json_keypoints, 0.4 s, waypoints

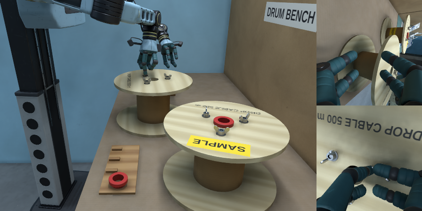R 422 -59 1005, -8 -29 -95, -40 88 -24, 0, tips 1 2 131, 19 13 105, -19 12 106, -19 -12 106. L 522 151 1004, 32 -78 -54, 10 -54 84, 38, tips 19 27 131, 19 -27 131, -19 -27 131, -19 27 131. Base. Camera 570 -1084 1299, -9 91 -40, 100 10 0
{"right": {"points": [430.8, -23.8, 1119.9, 425.7, -67.7, 1007.9, 417.6, -50.1, 1003.1], "thumb": [1.3, 2.3, 131.4], "index": [18.6, 12.7, 105.2], "middle": [-18.6, 12.5, 105.8], "ring": [-18.6, -12.3, 105.8]}, "left": {"points": [483.5, 244.8, 1069.0, 524.4, 135.7, 1028.2, 518.6, 166.8, 980.0], "thumb": [18.7, 26.8, 130.7], "index": [18.6, -27.1, 130.9], "middle": [-18.6, -26.8, 131.2], "ring": [-18.6, 27.0, 130.8]}, "base": [0.0, 0.0, 0.000]}

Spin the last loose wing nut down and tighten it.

{"right": {"points": [404.5, -3.6, 1126.5, 398.9, -48.0, 1014.7, 390.8, -30.4, 1009.9], "thumb": [0.3, -2.3, 132.8], "index": [18.6, 13.3, 105.8], "middle": [-18.6, 12.8, 106.2], "ring": [-18.6, -12.8, 106.3]}, "left": {"points": [482.6, 245.2, 1069.5, 523.5, 136.0, 1028.9, 517.7, 167.5, 980.2], "thumb": [18.7, 27.5, 130.7], "index": [18.6, -28.2, 130.7], "middle": [-18.6, -27.6, 130.4], "ring": [-18.6, 26.9, 130.9]}, "base": [0.0, -0.1, 0.000]}
